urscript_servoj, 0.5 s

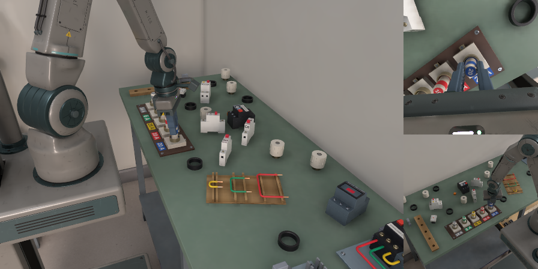R joints -40 20 -15 141 -2 16 58, 367 130 860, 11 -5 -99, -49 -87 -1, 20. Torso joints 501. Base. Camera 136 -729 1378, 30 80 -52, 94 -35 0
servoj([-0.6996, 0.3452, -0.2569, 2.4556, -0.0429, 0.2767, 1.0189])
rq_move(209)
set_torso([0.501])
set_base([0.000, 0.000, 0.0000])

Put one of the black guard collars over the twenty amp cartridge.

servoj([-0.7111, 0.2978, -0.2738, 2.4556, -0.0565, 0.3226, 1.0225])
rq_move(176)
